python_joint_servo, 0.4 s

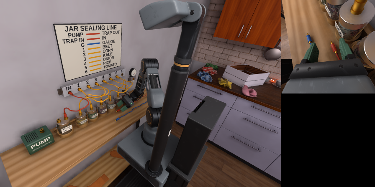R joints 34 44 114 63 67 22, 443 -75 49, 26 81 -53, 96 -29 2, 62. Torso joints 541. Base. Camera -214 551 757, 51 -68 -53, -76 -65 10
arm.servo_j([0.597, 0.764, 1.987, 1.092, 1.164, 0.388])
arm.gripper.move(0.062)
torso.move(0.541)
base.move(0.000, 0.000, 0.000)

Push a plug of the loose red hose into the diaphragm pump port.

arm.servo_j([0.568, 0.841, 1.971, 1.135, 1.129, 0.331])
